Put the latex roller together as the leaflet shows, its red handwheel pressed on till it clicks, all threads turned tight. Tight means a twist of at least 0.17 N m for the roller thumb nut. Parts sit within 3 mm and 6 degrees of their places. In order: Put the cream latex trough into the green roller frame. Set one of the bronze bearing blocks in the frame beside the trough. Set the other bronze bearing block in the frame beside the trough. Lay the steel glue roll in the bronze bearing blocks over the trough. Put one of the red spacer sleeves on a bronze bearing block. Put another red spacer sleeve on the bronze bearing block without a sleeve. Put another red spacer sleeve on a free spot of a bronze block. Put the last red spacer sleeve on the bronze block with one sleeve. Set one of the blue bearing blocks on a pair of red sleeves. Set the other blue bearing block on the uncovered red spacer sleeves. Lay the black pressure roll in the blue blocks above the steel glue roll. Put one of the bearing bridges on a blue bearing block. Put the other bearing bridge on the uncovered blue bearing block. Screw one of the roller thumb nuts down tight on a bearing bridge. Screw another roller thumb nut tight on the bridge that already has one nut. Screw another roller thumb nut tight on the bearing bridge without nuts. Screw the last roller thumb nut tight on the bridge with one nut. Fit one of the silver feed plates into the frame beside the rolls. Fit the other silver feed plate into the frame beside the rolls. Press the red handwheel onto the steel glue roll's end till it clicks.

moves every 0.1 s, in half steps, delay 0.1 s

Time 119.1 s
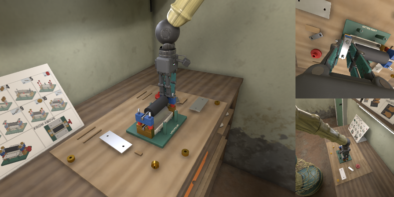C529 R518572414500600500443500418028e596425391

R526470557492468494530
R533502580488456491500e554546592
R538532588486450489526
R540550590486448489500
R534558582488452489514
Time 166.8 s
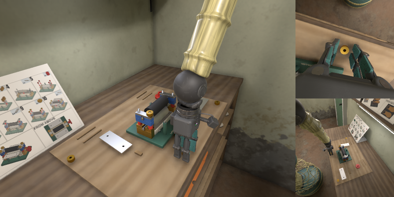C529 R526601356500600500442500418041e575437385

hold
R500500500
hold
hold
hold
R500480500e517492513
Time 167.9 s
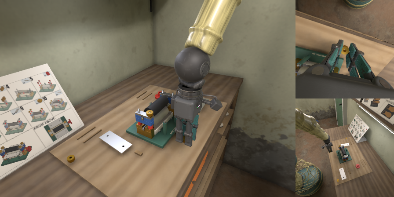C529 R526584356499600500446500416020e587431390

R471440521500432500500
R469460523500424500500e533540570
R467476523500420498500e519550567
R467484523500422500500e510548556
R467488523500422500500e506546548
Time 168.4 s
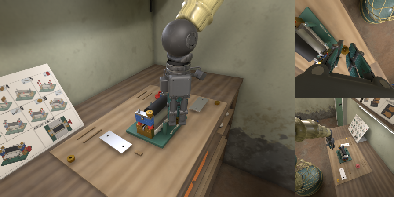C529 R517571362500600499518499402020e600440410

R469488521500422500500e504544540
R469488521500422500500e504544538
R469490523500422502500e501540532
R469490523500420502500e499540530
R469488521502422502500e497540526
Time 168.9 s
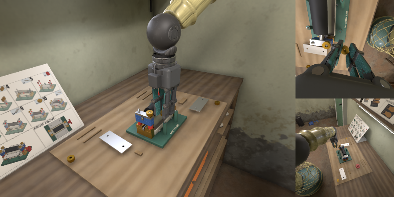C529 R509568368500600499580499440020e600451420

R469490521502422500500e495538524
R469490523500420500500e495536520
R469490523500422500500e495534518
R469490521500422502500e493532516
R469488521500420502500e491530514
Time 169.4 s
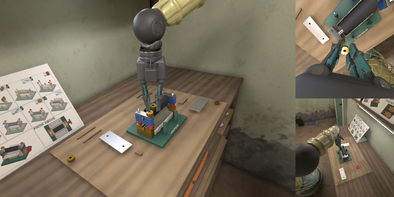C529 R500565374500600499599500511020e599461426

R469488521500422500500e491530512
R469490523502422500500e490530510
R469490523502422502500e490528508
R471494519500426502500e490526508
R473502517500434500500e488526505
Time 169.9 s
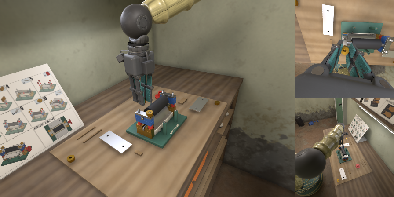C529 R491563380500600499567500574020e596469428

R481516511500452500500
R490526506500472500500
R496522502
R500514500
hold
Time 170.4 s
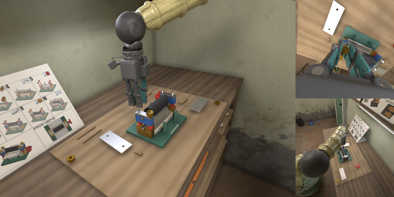C529 R489568382501600499547500588020e593473429

hold
hold
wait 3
R500506500
R500512500
R500514500502500500500
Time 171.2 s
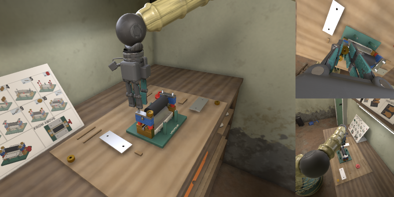C529 R489569382501600499547500588020e593474429

R500514500
R500512498
R500510498
R500510500
R500510500
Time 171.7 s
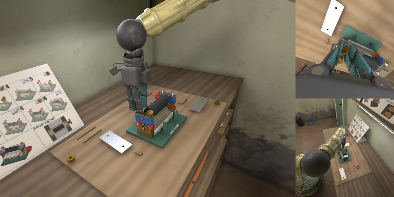C529 R489572382501600500547500588020e592475429

hold
R500504500
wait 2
R500504500500544500500e500498500
R500504500500588500500
R500504500500604500500e495476486
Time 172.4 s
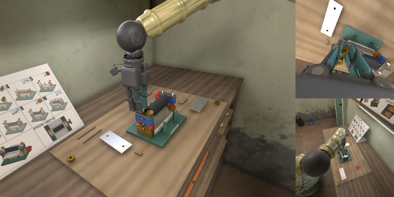C529 R489573382501600500565500576020e592473428

R500504500500606500500
R500504500500606500500e493472482
R500504500500606500500
R500504500500606500500e493468478
R500504500502608500500e491468476
